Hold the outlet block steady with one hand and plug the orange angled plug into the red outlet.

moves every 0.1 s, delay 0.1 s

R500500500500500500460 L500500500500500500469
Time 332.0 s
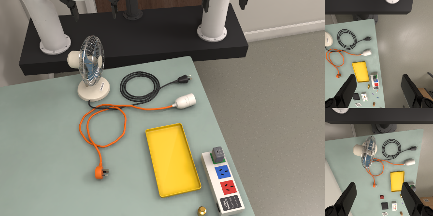C554 R457619412500600500599500511089e383567487 L541618418500600500599500511089e568570519

R500503496500505500460 L500500499500495501500
R500509490500514500460 L499501498501486502500
R499517480500525500460 L499502495503475504500
R498523472500536500473 L497504494504465505500
R498526465500542500500 L498504492505459506500
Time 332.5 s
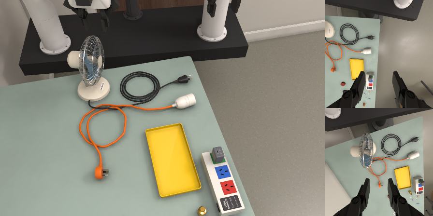C554 R457624406500600500599500487033e385567486 L540618416496600502594503534058e566570518

R499526463499544500500 L497504493507457506500
R499525460499544499500 L498504492508456505500
R498526459499544499500 L497504493509456505500
R497527459499545500500 L497504492510457504500
R498527460499544500500 L498505493511458504500
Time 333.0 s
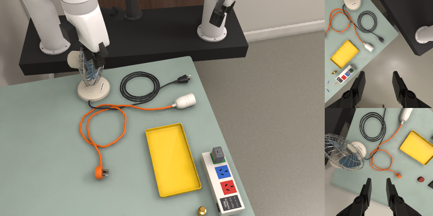C554 R456637387500600500562500422032e394568476 L539620413484598507545501589058e561568514

R498529460499544499500 L497504493512458504500
R498531460499544499500 L498503493513458503500
R498532461499544499500 L497504492515458502500
R498533463499544499500 L497504492516459502500
R499535465499544499500 L497504492516458502500
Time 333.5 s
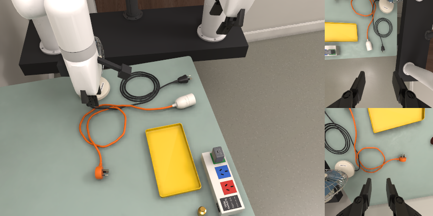C554 R455652368500600499491499400032e405572463 L537622409472595513475479595058e558567507

R499537467499544499500 L498504492517458501500
R499536470499544499500e521518478 L497504493518460500500
R499535473499544499500e521519481 L497503493520461500500
R500536478499544499500 L498504493521461500500
R500535482499544499500 L498504492522461500500
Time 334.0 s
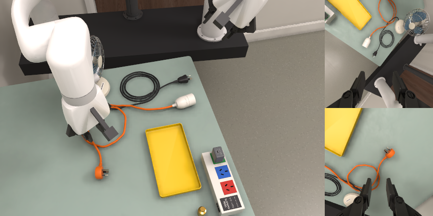C554 R454670352500600499424499435032e415581450 L536624405460590518422456545058e556567500

R499530486499541499500 L497504493521464499500
R500525490499536499500 L498503494519469499500
R501519495499528500500 L499502495515476499500
R500512498500520500500 L499501497511483499500
R500506499500511500500 L499502498507490500500
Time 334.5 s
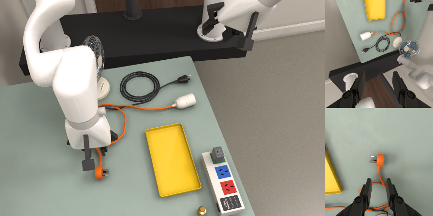C554 R454683347500600498400500491032e421588444 L535626402451584522413453485058e555568494

R499503500500506500500 L499500499
L500501500501499500500
L500500500
hold
hold
R501501500
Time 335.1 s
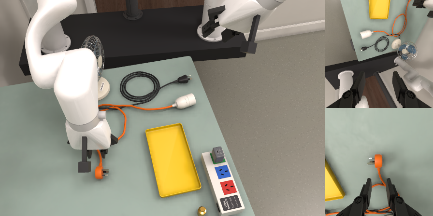C554 R454684347500600498400500499032e422589444 L535626402449583523414454477058e555568492

R500506500
R500513500
R499522501500499500500
R500528501
R500529501
R499525500
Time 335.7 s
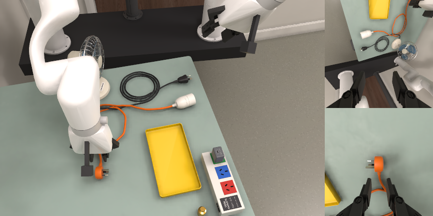C554 R454693347500600498400500498032e424592442 L535626402449583523414454477058e555568492

R499516500499500499500
R500511500
R500506500
hold
hold
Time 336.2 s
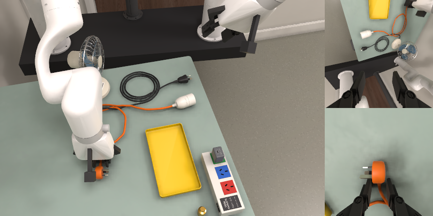C554 R454699347500600498400500498032e424594440 L535626402449583523414454477058e555568492

hold
R500499500500500500468
hold
hold
hold
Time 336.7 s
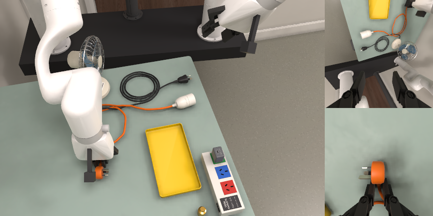C554 R453699347500600498400500498010e424594440 L535626402449583523414454477058e555568492

hold
hold
R501499500 L500500499501499500500
R502489500500499500500 L499503494505493499500
R503478501499496500500 L497506486510485499500
R508466500496484499500 L496510477516477498500
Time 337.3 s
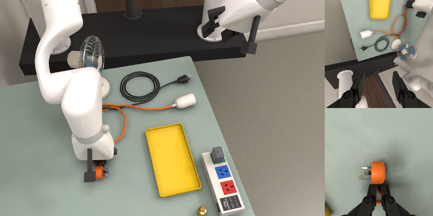C554 R454697347500600498400500497009e424592442 L534626400449583523415456470058e555568489

R513464502494470498500 L496511471520473498500
R518466503492461498500e489482515 L496512468521473498500
R520469502490458498500e489483515 L497511469521475498500
R524474504489457499500 L498510469520476498500
R526476503488457501500 L498511469521476497500
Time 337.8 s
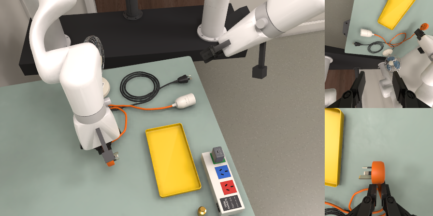C554 R462681348508599487417499444009e418583449 L532631386441577526437478425058e553574471

R529476504486456502500 L497511469521476497500
R531479505486457503500 L497510469521477497500
R532480505485458504500 L497511470522478497500
R535480504484458505500 L497511471522478497500
R536481506482458507500 L495511475523478497500
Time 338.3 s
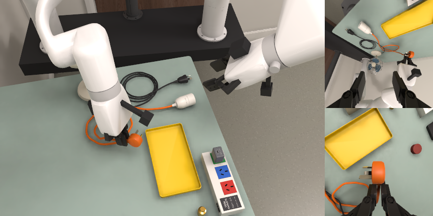C554 R475671350517595475470481407009e415580452 L531636372436571528468509406058e554583457

R536482507482459508500 L494510477523478497500
R536481506481460509500 L493512479524479497500
R535481505480461510500 L491512482523480497500
R534481505479461511500 L490511487524481496500
R533481505479462512500 L489511490524481496500
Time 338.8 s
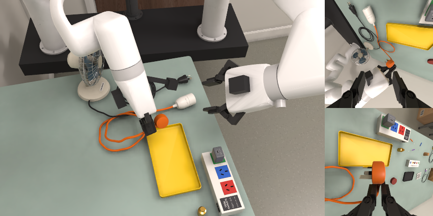C554 R492662353526588461540453421009e415579454 L528642361429564531505548412058e556596444

R529481504480467511500 L487511495522483497500
R524484504483472511500 L488510498519485497500
R517489503487480508500 L490507501514490498500
R511491501491486505500 L494505502509493498500
R504496500495493503500 L497503501505496499500
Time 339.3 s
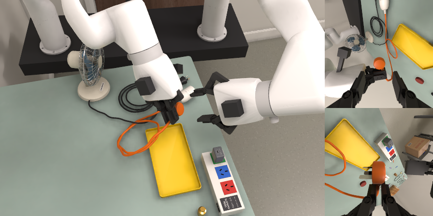C554 R506653355534580450581448473009e416579455 L522647359424557533530574440058e555600441

R502498501498497501500
L499500500
R500500500
hold
R500499499500499501500
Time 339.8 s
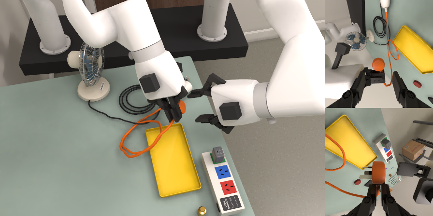C554 R507652355536579450583448478009e415579455 L522647359424556532532576443058e555600441

hold
hold
R500500500
hold
hold
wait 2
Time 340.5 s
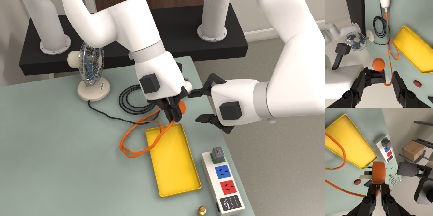C554 R507652355535579450583449478009e416579454 L522647359424556532532576443058e555600441

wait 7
L494504503501500500500
L487509505
L480514509501500499500e484492506
L479515509501500499500
L483512508
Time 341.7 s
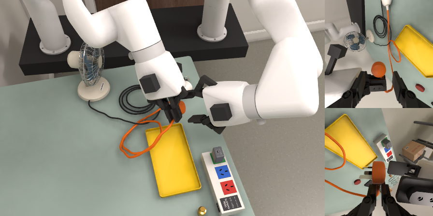C554 R507652355535579450583449478009e415579454 L516651361424556533532577444058e552598442

L489509505
L495504503
hold
L500500500500500499500
hold
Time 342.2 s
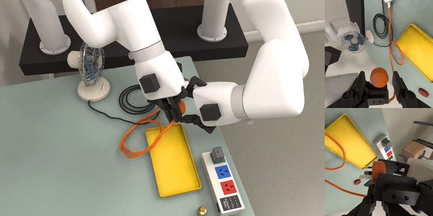C554 R507652355535579450583449478009e415579454 L512654363424556533532577444058e548596444

hold
L500500500500500500464
hold
hold
hold
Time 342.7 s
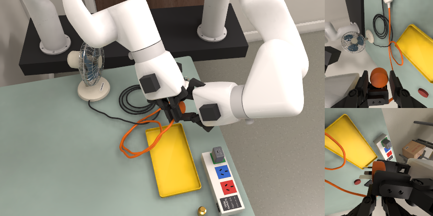C554 R507652355535579450583449478009e415579454 L512654363425557533533576444037e548596444

hold
hold
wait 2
R500499501500501500540
R499496502500501499540 L500500499
R498489506500501499540 L501500498498501500500
